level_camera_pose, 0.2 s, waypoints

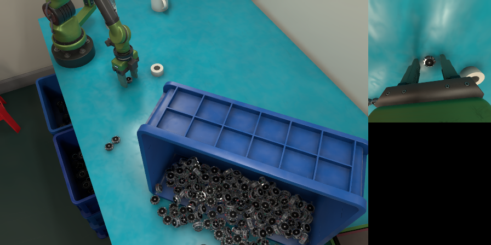R -214 923 866, 0 100 0, 56 0 83, 52. Camera 1657, 0 81 58, 100 0 0
R446731466500600500556500583052

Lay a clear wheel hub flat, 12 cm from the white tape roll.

R446721466500600500555500583094
